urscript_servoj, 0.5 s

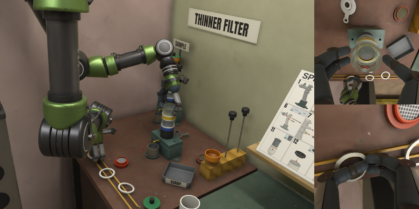R joints -54 -15 93 24 -49 138, 241 49 9, -1 -7 -100, -9 -99 7, 0, tips 0 -6 127, 12 7 130, -12 6 130. L joints -22 17 89 38 -91 113, 526 -30 200, 0 0 -100, -8 -100 0, 61, tips 0 39 139, 12 -38 140, -12 -39 140. Torso joints 774. Base. Camera -112 -847 695, 52 74 -42, 83 -56 5
servoj([-0.9453, -0.2664, 1.6290, 0.4177, -0.8467, 2.4101]) # right
rq_move(255) # right
set_thumb([0.000, -0.006, 0.127]) # right
set_index([0.012, 0.007, 0.130]) # right
set_middle([-0.012, 0.006, 0.130]) # right
servoj([-0.3811, 0.2958, 1.5477, 0.6635, -1.5970, 1.9714]) # left
rq_move(133) # left
set_thumb([0.000, 0.039, 0.139]) # left
set_index([0.012, -0.038, 0.140]) # left
set_middle([-0.012, -0.039, 0.140]) # left
set_torso([0.774])
set_base([0.000, 0.000, 0.0000])

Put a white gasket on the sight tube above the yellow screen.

set_thumb([0.000, -0.003, 0.126]) # right
set_index([0.012, 0.003, 0.128]) # right
set_middle([-0.012, 0.002, 0.128]) # right
servoj([-0.3816, 0.3153, 1.6222, 0.6670, -1.6705, 2.0298]) # left
rq_move(131) # left
set_thumb([0.000, 0.040, 0.138]) # left
set_index([0.012, -0.039, 0.140]) # left
set_middle([-0.012, -0.038, 0.140]) # left
